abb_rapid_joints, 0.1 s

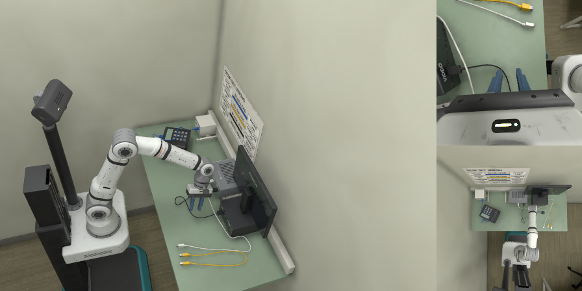R joints 5 16 107 -19 70 92, 484 -110 92, -22 -29 -93, -97 1 23, 30. Torso joints 427. Base. Camera 187 -1031 1458, 27 66 -70, 96 -28 10
MoveAbsJ [5.4,15.9,107.4,-19.5,69.6,92.0], vmax, fine, tool0;
g_MoveTo 29.8;
Set_torso [427.3];
Set_base [0.0,0.0,0.0];

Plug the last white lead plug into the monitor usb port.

MoveAbsJ [8.2,17.3,105.8,-17.7,73.1,97.2], vmax, fine, tool0;
Set_base [0.1,0.0,0.0];
